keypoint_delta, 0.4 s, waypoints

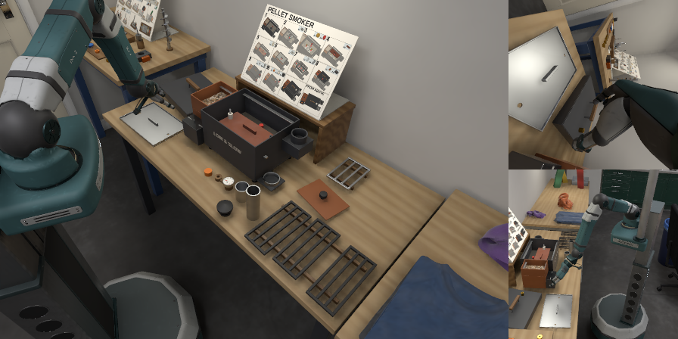R -351 760 1165, 52 77 37, -52 -6 85, 53, tips 15 0 125, 15 94 125, 6 43 74. Base. Camera 1658, 1 70 71, 100 -1 0

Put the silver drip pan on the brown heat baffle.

R400604528508480546486489517t500500500i500500499m500500500 B500500500
